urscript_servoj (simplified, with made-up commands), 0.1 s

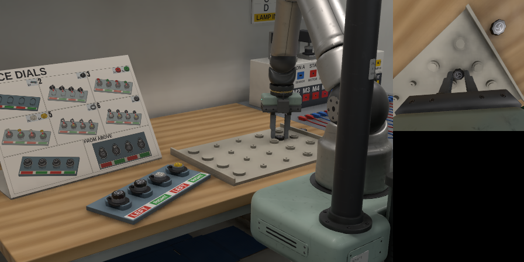R joints 18 39 -13 106 14 37 -5, 486 -239 24, 0 0 -100, -57 -82 0, 27. Torso joints 508. Base. Camera -608 863 507, 77 -56 -29, -59 -81 0
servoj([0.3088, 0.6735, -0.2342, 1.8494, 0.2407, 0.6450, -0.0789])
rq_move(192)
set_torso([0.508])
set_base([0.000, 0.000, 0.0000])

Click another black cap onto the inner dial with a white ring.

servoj([0.3006, 0.6497, -0.2413, 1.8536, 0.2343, 0.6641, -0.0719])
rq_move(213)
set_base([0.000, 0.000, -0.0003])
